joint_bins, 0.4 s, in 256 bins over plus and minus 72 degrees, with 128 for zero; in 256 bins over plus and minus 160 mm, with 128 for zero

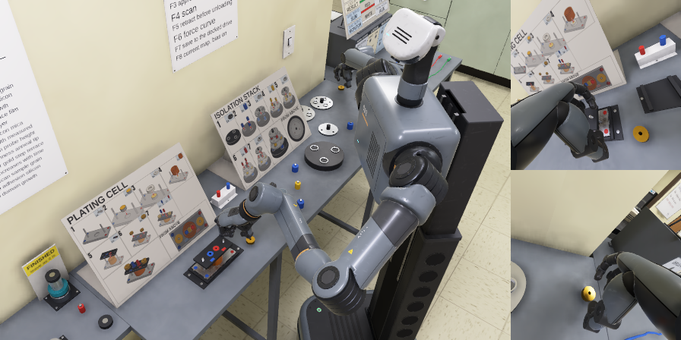R joints -41 51 47 49 69 -38 -1, -41 -883 36, 0 0 -100, 25 -97 0, 24, tips 17 19 108, 26 74 109, 6 44 75, -13 40 67. L joints 47 48 -78 119 23 -66 71, 493 20 81, -4 2 -100, -94 35 5, 24, tips 17 -19 107, 27 -76 109, 6 -44 74, -13 -41 66. Torso joints 755. Base. Camera 505 948 1167, -6 -74 -67, -100 8 0

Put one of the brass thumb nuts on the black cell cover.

128 128 128 128 128 128 128 62 128 128 128 128 128 128 128 128 128 128 128 128 118 114 119 125 101 111 156 60 128 128 128 128 129 128 128 128 126 128 128 128 128 128 128 128
